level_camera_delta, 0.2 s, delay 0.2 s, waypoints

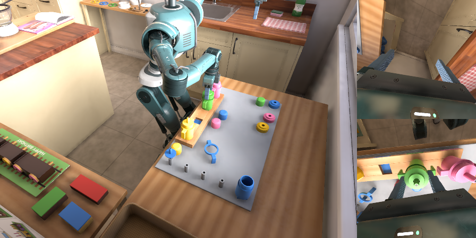R 155 666 917, 0 100 0, 35 0 94, 57. L 483 450 1458, 0 100 0, 32 0 95, 110. Base. Camera 791, 0 68 74, 100 0 0

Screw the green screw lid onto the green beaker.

R500503500500603500493 L500500500 B500500500
